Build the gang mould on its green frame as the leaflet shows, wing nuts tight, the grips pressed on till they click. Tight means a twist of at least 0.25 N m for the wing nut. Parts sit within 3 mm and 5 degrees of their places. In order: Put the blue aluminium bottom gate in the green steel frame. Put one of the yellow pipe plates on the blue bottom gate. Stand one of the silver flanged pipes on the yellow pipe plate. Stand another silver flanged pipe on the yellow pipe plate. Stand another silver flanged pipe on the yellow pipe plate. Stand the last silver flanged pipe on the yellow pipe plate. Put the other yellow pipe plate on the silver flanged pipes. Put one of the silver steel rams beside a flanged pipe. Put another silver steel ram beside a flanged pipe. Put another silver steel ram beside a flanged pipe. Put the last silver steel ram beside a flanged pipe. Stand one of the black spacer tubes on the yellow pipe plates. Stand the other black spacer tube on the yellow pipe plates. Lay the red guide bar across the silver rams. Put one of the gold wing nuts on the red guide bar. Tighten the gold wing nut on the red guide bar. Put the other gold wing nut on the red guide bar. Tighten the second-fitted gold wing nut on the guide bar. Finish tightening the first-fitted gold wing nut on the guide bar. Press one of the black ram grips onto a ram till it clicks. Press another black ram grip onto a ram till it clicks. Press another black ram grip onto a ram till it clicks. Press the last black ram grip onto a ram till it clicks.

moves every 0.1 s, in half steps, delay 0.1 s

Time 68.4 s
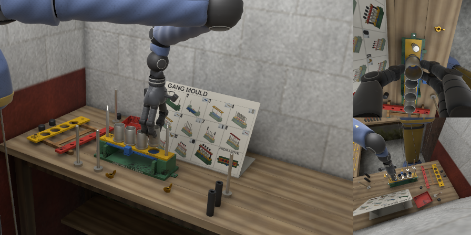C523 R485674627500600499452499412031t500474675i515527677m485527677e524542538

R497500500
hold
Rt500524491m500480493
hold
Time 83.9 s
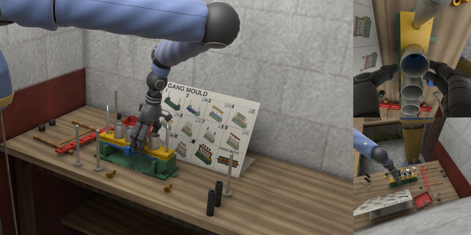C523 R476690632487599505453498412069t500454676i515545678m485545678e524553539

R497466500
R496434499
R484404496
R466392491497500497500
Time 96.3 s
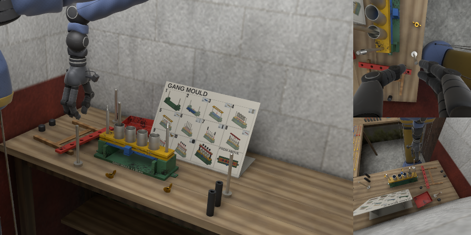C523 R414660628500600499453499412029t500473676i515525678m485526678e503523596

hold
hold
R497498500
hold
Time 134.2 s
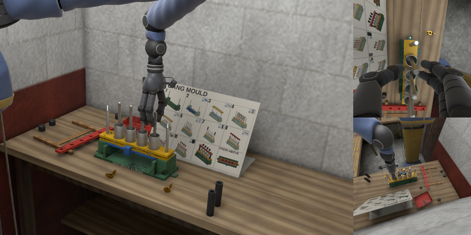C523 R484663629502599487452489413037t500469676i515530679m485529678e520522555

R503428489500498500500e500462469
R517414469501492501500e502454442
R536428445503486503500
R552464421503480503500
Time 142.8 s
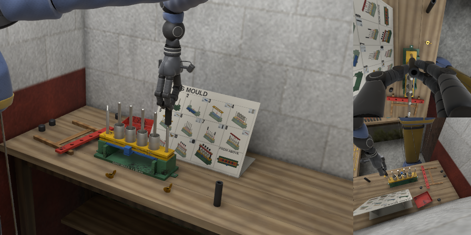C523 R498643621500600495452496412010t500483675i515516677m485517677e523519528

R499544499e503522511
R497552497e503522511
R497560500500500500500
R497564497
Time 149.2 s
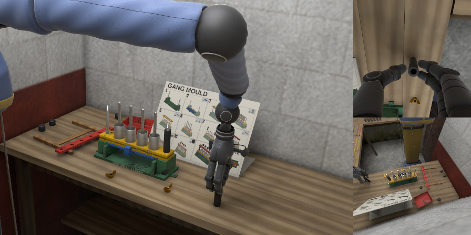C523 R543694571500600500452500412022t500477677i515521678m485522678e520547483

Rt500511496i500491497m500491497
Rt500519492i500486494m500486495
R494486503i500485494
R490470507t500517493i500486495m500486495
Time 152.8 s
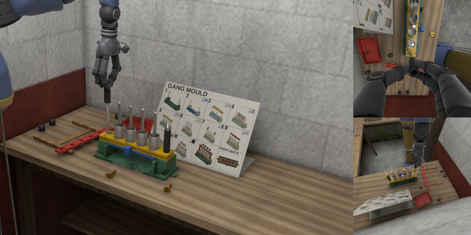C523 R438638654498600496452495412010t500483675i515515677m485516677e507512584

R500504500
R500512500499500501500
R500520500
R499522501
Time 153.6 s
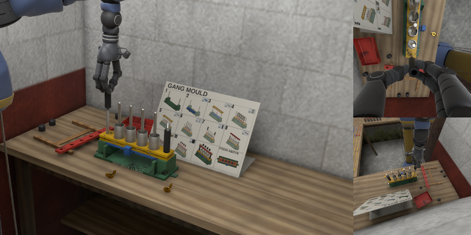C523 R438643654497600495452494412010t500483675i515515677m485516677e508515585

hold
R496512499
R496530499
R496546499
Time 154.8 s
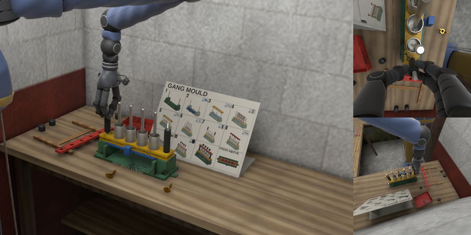C523 R438670654497600494452494412010t500483676i515515677m485516677e507532591

R496504499
hold
Rt500518492i500486494
Rt500513495i500489496m500488495
Rt500505499i500496499m500496499
Rt500499500i500501500m500501500
Rt500498500i500502500m500502500
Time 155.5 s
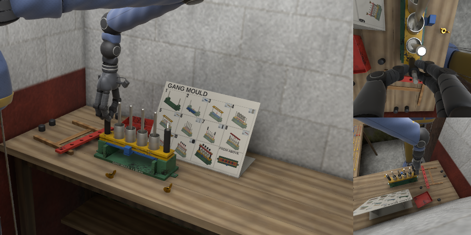C523 R438672654497600495452494412011t500483676i515516678m485517677e507534591

Rt500497500i500503500m500503500
Rt500496500i500504500m500504500
Rt500487500i500513500m500513500
Rt500489500i500513500m500511500
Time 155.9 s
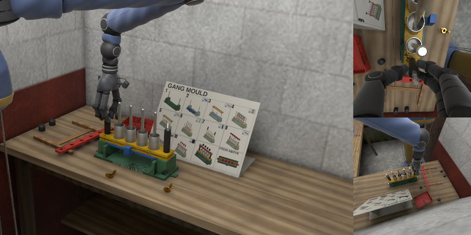C523 R438672654497600495452494412019t500479676i515520678m485521677e507535591

Ri500509500
hold
R497494500
R497468500
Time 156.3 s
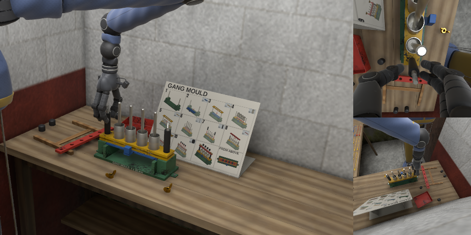C523 R438672654497600495452494412039t500469676i515530678m485530678e507534591

R494438500500496500500
R484414507501482501500e496442493
R470412512501466501500
R455446514503450500500
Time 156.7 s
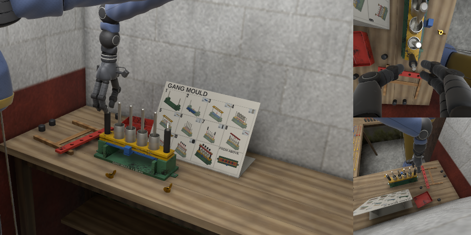C523 R436659655497600496460495409039t500469676i515530678m485531678e507527590

R442486515503440500500
R438526513503434500500
R440546513503432500500e465520559
R440562513503432500500e462528562
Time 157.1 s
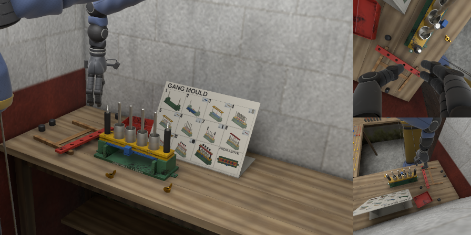C523 R425658658498600497502497400039t500469676i515530678m485531677e502523598

R442570518503432500500
R449578528503434500500
R457584539504434501500
R471590548506434500500
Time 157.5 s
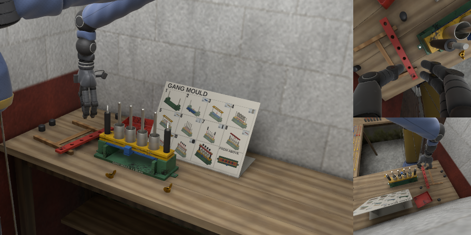C523 R414674663499600498549498413039t500469676i515530678m485531677e492530612

R485592551504438499500e460550548
R494578542504452499500
R498558530503466500500
R498532513503484500500
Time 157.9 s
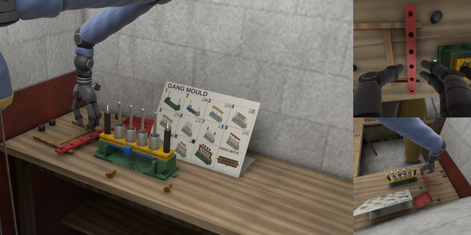C523 R411692672500600499580499440039t500469676i515530678m485531677e483540623

R499508504503496500500
hold
hold
R499518499501500499500
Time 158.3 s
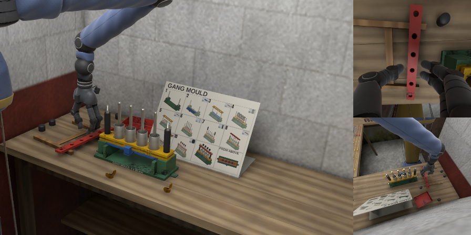C523 R411695673500600500582500443039t500469676i515530678m485531677e482543624

R500538497
R500544497e503554494
R500536500e510564485
R499532499e509556486
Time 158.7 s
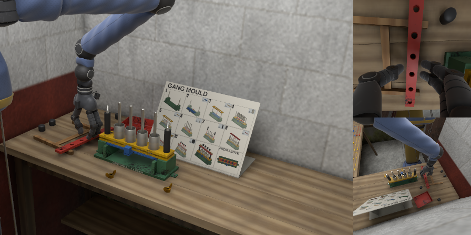C523 R412702673500600500582500443039t500469676i515530678m485531677e482549624

R496526499e503530494
R497514500e497518500
R497502500e503504497
hold
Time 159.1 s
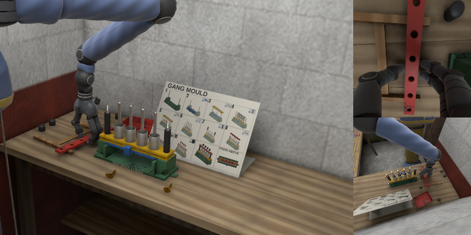C523 R412707673500600500582500443039t500469676i515530678m485531677e483556622

hold
R497498500t500503500i500497500m500497500
R494500500t500510500i500490500m500489500
Rt500505499i500496499m500496499
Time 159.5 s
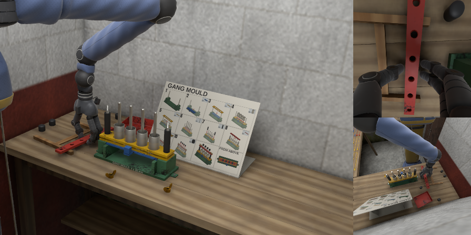C523 R412707673500600500582500443037t500470676i515529678m485530677e483556622

Rt500501500i500498500m500499500
Rt500505499i500496499m500496499
R497496500t500516495i500488497m500488497
R497480500t500525491i500480494m500480494
R497456500t500525489i500479493m500480493
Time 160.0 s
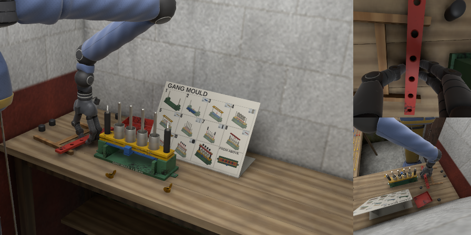C523 R411707673500600500582500443027t500475676i515525678m485525677e483556623

R499424499t500525489m500479493
R503398497500502500500
R509382494500508500500
R516378490500514500500i500479493e529416469
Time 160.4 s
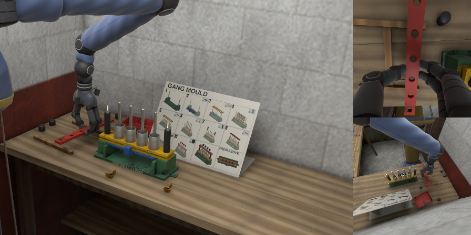C523 R412694673500600501582500443025t500476676i515524678m485524677e485547621

R526378486500520500500e533418459
R540384481497528500500e539424448
R550394474497538500500e546436436
R563400470497546500500e548440426
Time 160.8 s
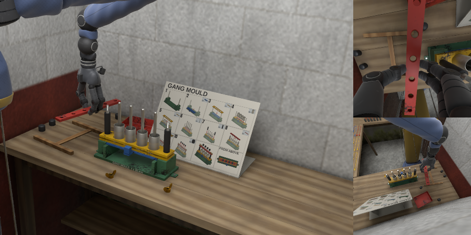C523 R417670670500600501573501432025t500476676i515524678m485524678e493530612

R575412463497556500500e553454414
R585424456497562500500e555464405
R590438454499566499500e555476402
R591456453499568499500e552484399
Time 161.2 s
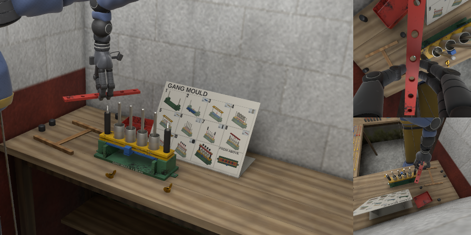C523 R433651663500600501542501409025t500476676i515524678m485524678e503519594

R594468453499568499500e547494402
R594480453497568500500e544500402
R594492453497568500500e539508406
R590504454499564499500
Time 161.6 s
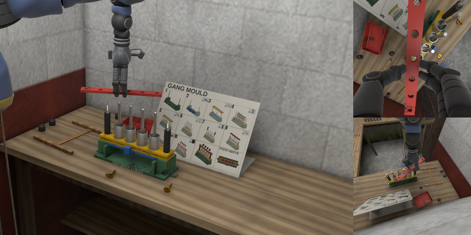C523 R453644653500600500494500400025t500476676i515524678m485524678e513517573

R570512463499552499500
R550514474499538499500
R526514486500522497500
R511512494500512497500
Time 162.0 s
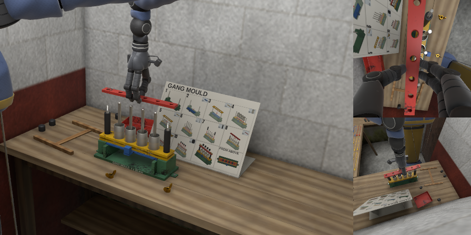C523 R469647645500600499457499410025t500476676i515524678m485524678e519521559

R501506499
hold
hold
hold
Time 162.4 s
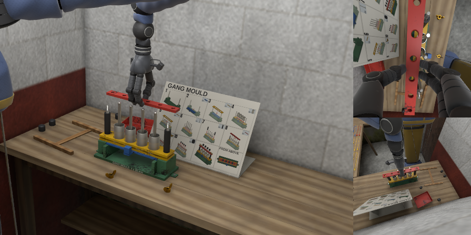C523 R471649644501600499452500412025t500476676i515524678m485524678e519522558

R485498479
R475500460e506502477
R475500460
R483500474
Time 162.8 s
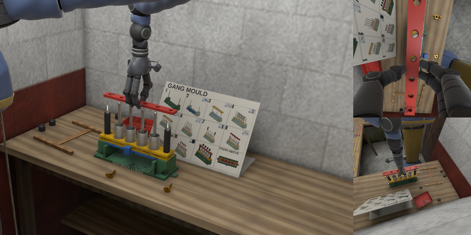C523 R468650639501600499452500412025t500476676i515524678m485524678e520523556

R490508487
R494514497
R497518500
R497516500
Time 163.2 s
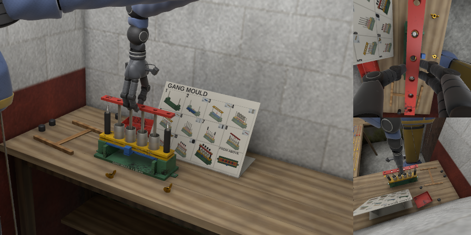C523 R467653637501600499452500412025t500476676i515524678m485524678e520524555

hold
R496498499
hold
hold
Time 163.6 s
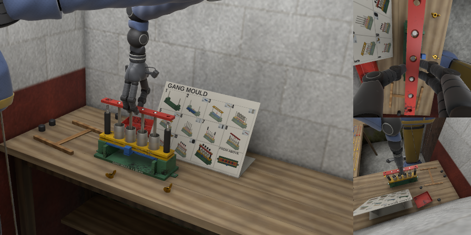C523 R467655637501600499452500412025t500476676i515524678m485524678e521525555

R497508500
R497520500497500500500
R497534500
R497540500e501524507
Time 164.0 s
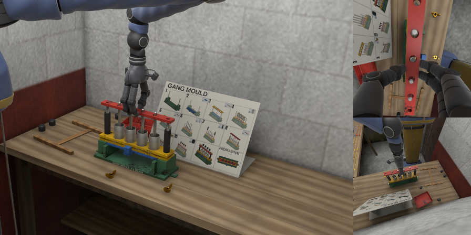C523 R467658637501600498452499412025t500476676i515524678m485524678e520527556

R496536499e501520504
R496526499500500500500
R497512500
R497502500
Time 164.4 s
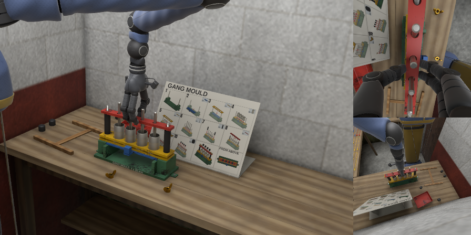C523 R467666637500600497452498412025t500476676i515524678m485524678e520531558

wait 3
R496498499t500519493i500484494m500484495
Rt500506498i500494499m500495499
Rt500499500i500501500m500501500
Rt500498500i500502500m500502500
Rt500497500i500503500m500503500
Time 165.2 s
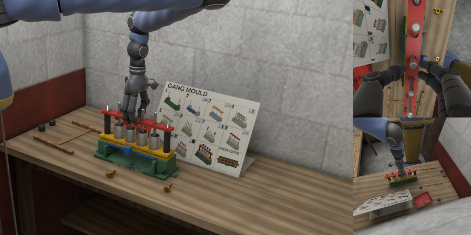C523 R467666637500600498452498412029t500474676i515525678m485525678e520532559

Rt500497500i500504500m500504500
Rt500493500i500507500m500507500
Rm500505500
Ri500504500
hold
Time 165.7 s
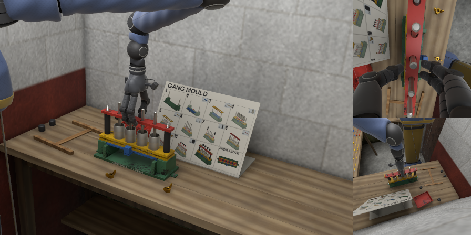C523 R467666637500600498452498412041t500468676i515532678m485532678e520532559

R499492499m500501500
R499464499500498500500
R493432496500494500500
R485406484500480500500e500446472
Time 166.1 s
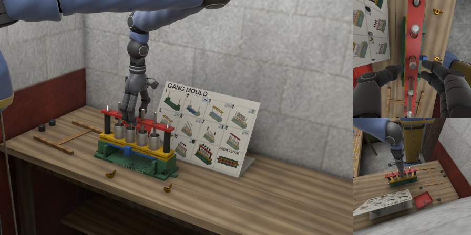C523 R467664636500600498452498412044t500466676i515533678m485533678e520530558

R474404467500462500500e500442463
R467438454500446500500e502462465
R458482446497434500500e503490480
R457528441497430500500e504516490
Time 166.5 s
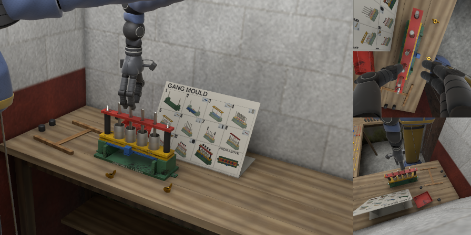C523 R463646631501600499475499403044t500466676i515533678m485533678e520520551

R458554443497428500500e507532493
R458578443499430501500e507550496
R460592444499432501500e506562503
R462606447500438500500e506572506
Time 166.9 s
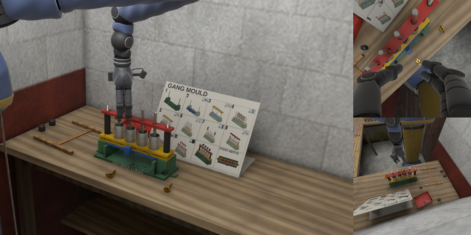C523 R455657619502600498526498404044t500466676i515533678m485533678e521525551

R465612456500446500500
R471616464500458500500
R478616471500468500500
R488598481500482500500e500594486
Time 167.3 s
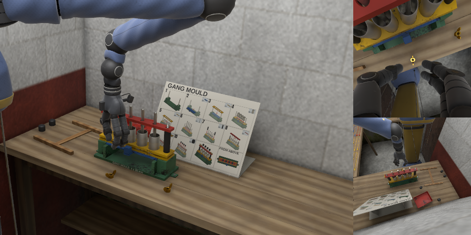C523 R448680609502600498562497421044t500466676i515533678m485533678e521541555

R493572490503492500500e502580470
R497538497503498500500e505544473
Re502516484
hold
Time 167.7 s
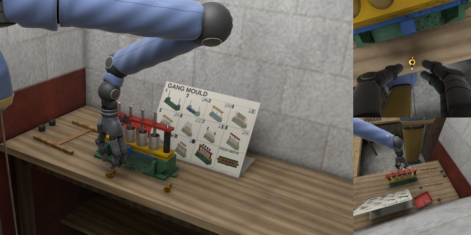C523 R447697607502600498569498427044t500466676i515533678m485533678e521556554

hold
R496518499500500500500t500503500i500495500m500496500
R494538497i500497500m500498500
R494546497500498500500t500511497i500491498m500491498
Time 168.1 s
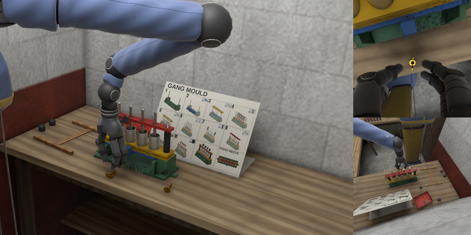C523 R447698607502600499569498427044t500466676i515533678m485533678e521557554

R497538500t500502500i500497500m500498500
R497532500500500500500t500510498i500491498m500491498
R497524500t500497502i500502501m500501501
R497514500
